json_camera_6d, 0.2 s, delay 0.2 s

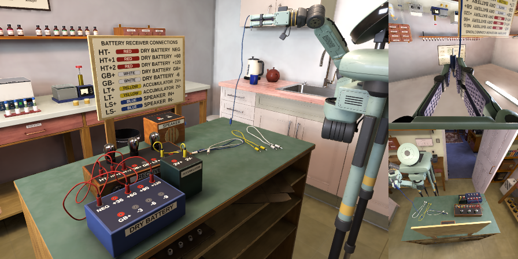R 264 -478 1118, -92 -9 38, -39 31 -87, 10. Base. Camera 482, 1 -94 -35
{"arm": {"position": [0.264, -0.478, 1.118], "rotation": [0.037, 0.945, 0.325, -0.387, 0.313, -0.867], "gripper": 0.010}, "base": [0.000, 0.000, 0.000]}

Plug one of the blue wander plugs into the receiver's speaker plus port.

{"arm": {"position": [0.264, -0.478, 1.118], "rotation": [0.036, 0.945, 0.325, -0.387, 0.313, -0.867], "gripper": 0.000}, "base": [0.000, 0.000, 0.000]}
